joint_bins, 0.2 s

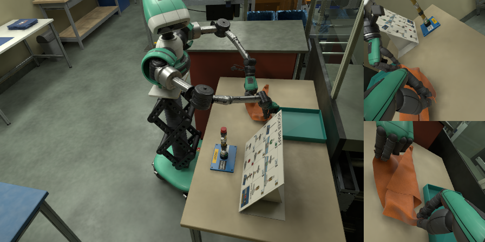R joints 81 34 -99 67 111 -41 -40, 583 -113 919, -1 -1 -100, 49 87 -1, 0, tips 15 36 126, 23 49 125, 8 49 126, -10 43 56, -22 42 51. L joints 85 40 -107 92 109 -38 -42, 464 55 916, 0 1 -100, -17 99 1, 0, tips 15 -37 125, 23 -50 125, 7 -51 125, -10 -43 56, -22 -41 51. Torso joints 349. Base. Camera 501 -1286 1922, -26 70 -66, 96 25 -12

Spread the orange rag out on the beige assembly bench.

142 137 122 148 114 133 164 0 128 128 128 128 128 128 128 128 128 128 128 128 128 128 128 135 134 135 134 132 118 129 0 128 128 128 128 128 128 128 128 128 128 128 128 128 128 128 128 128 128 128
